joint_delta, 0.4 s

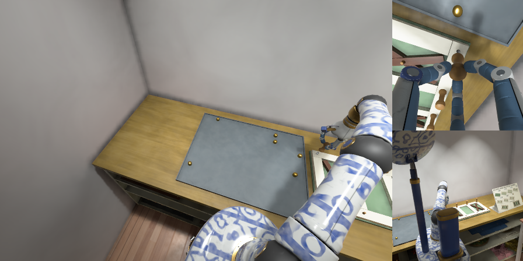R joints 29 65 10 41 -10 74 -12, 642 -275 120, 0 0 -100, 99 -17 0, 22, tips 0 -19 146, 17 9 146, -17 9 146. Torso joints 576. Base. Camera 13 175 775, 60 21 -78, 33 -94 0

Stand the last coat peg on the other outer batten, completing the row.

R500500499503499493502485t500510496i488493494m511494494 B500500500
